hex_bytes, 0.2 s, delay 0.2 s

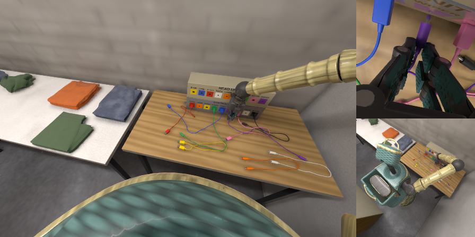R 350 638 573, 2 100 9, 98 0 -22, 13. Base. Camera 702, 0 76 65, 100 0 0

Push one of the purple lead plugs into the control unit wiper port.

84580080C800800800FFE800800800
